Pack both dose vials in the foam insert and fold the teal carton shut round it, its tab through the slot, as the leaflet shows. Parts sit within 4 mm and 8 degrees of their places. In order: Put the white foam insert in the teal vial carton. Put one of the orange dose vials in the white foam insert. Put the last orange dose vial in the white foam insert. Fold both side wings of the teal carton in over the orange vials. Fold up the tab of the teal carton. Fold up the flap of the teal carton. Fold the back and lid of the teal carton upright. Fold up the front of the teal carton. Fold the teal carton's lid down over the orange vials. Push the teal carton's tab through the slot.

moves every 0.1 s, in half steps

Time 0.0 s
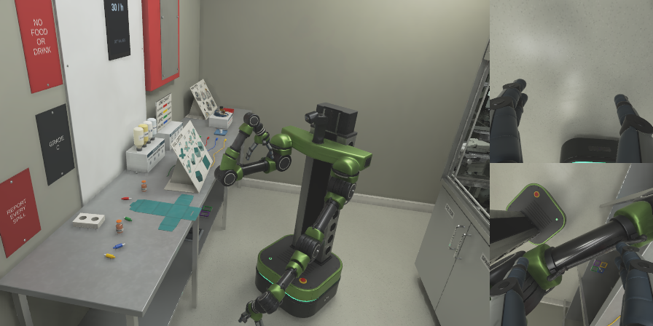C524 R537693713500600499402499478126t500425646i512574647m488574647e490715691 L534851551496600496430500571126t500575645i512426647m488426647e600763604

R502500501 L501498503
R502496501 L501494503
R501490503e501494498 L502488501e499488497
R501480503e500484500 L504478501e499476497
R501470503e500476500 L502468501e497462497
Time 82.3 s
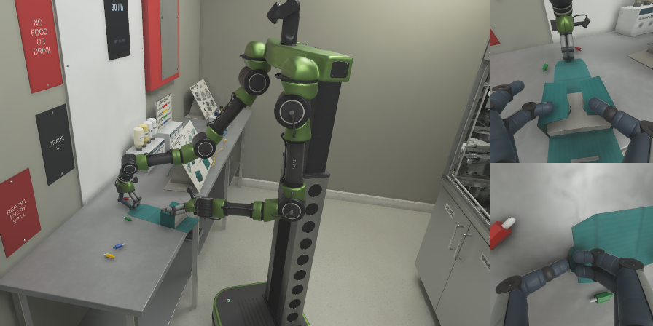C524 R382727611526596490589473463005t500488629i512511631m488511631e464648631 L437709588417541537547517587066t500531629i512426640m488470630e558664536

R507500497
R508498499t500499500
R506498499
R508498499500500502500
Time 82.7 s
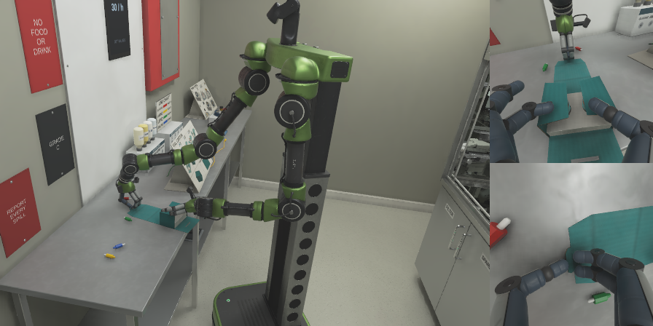C524 R382727610526596490589473463006t500487630i512511631m488511631e465649631 L437709588417541537547517587066t500531629i512426640m488470630e558664536

R507498497503500504500
R509498496504500509500
R509500496507500513500
R508502499504500511500t500501500
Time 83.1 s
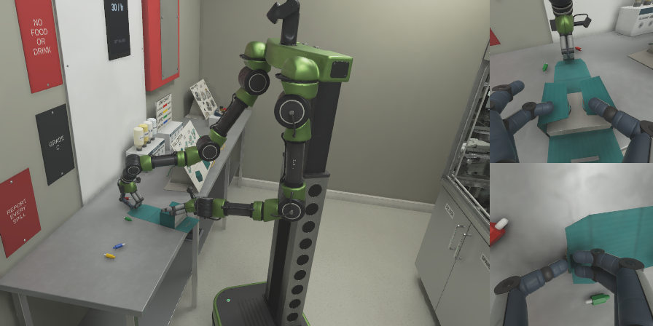C524 R384727610520598493590479462007t500487630i512511631m488511631e469651631 L437709588417541537547517587066t500531629i512426640m488470630e558664536

hold
Rt500501500
hold
R502498500t500501500
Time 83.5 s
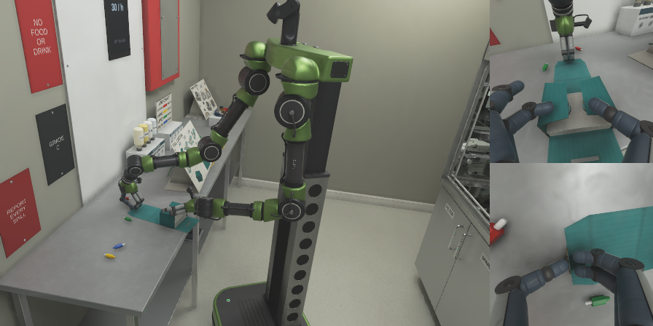C524 R384727610518598493591480462006t500488630i512511631m488511631e471652631 L437709588417541537547517587066t500531629i512426640m488470630e558664536

R502498500
R502498500501500504500
R506500499505500513500t500501499
R509500496508500523500
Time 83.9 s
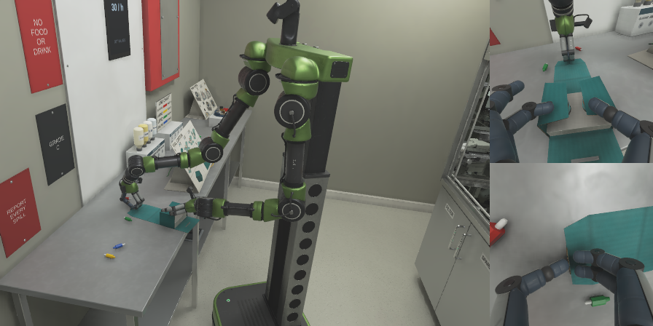C524 R384727610514599495591485462006t500488629i512511631m488511631e473653631 L437709588417541537547517587066t500531629i512426640m488470630e558664536

R515498495511500526500
R515498493509500527500
R515498495506500519500t500501500
R513500495504500511500
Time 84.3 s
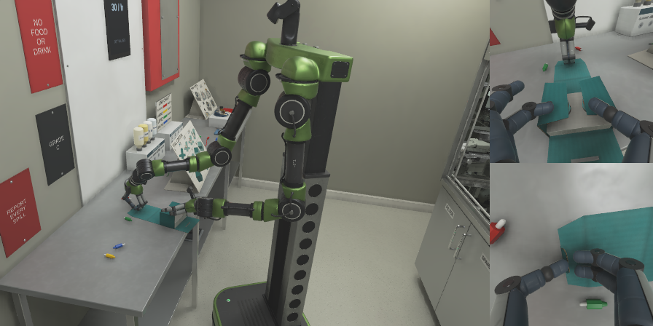C524 R386726609499600500592500462006t500488630i512511631m488511631e482658632 L437709588417541537547517587066t500531629i512426640m488470630e558664536

R510502498500500498500
R506506497496500489500
R504506499496500489500
R502504500
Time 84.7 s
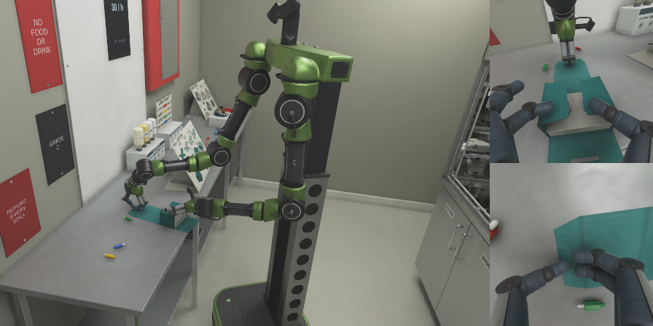C524 R387727608504600498592496462005t500488629i512511631m488511631e481657632 L437709588417541537547517587066t500531629i512426640m488470630e558664536

hold
R502502500500500498500
R494496503497500493500
R485490507495500485500
